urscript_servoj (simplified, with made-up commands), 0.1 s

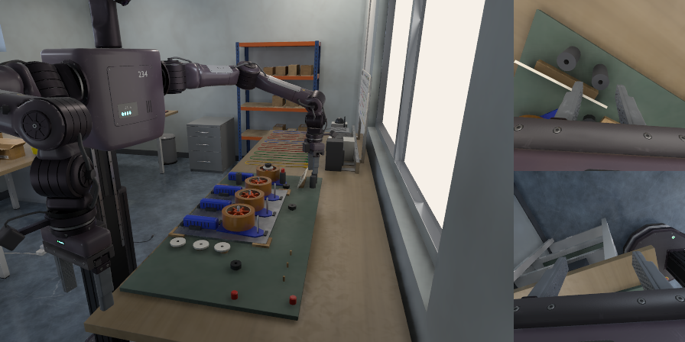R joints 117 73 -126 99 -79 5 24, 441 -422 179, 0 -1 -100, -100 0 0, 84. L joints 92 65 -119 53 -67 17 -57, 469 598 94, 0 -1 -100, 67 -75 1, 42. Torso joints 800. Base. Camera 920 -697 551, -46 83 -32, 88 48 -1
right: servoj([2.0334, 1.2754, -2.1905, 1.7314, -1.3761, 0.0949, 0.4247])
right: rq_move(59)
left: servoj([1.6014, 1.1330, -2.0824, 0.9300, -1.1752, 0.3009, -0.9890])
left: rq_move(157)
set_torso([0.800])
set_base([0.000, 0.000, 0.0000])

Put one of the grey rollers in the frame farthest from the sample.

left: servoj([1.5827, 1.1256, -2.0863, 0.9244, -1.1488, 0.2980, -1.0028])
set_base([0.000, 0.000, 0.0004])
